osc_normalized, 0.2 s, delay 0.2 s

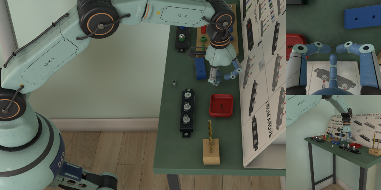R 589 189 20, 1 0 -100, 53 85 1, 15, tips 0 -16 133, 14 8 132, -14 8 132. Camera 552 -797 958, -16 70 -70, 99 8 -15

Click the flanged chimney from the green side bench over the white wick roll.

[-0.001, 0.000, -0.029, 0.000, 0.000, 0.000, 0.78, 0.000, 0.000, 0.000, 0.000, 0.000, 0.000, 0.000, 0.000, 0.000]
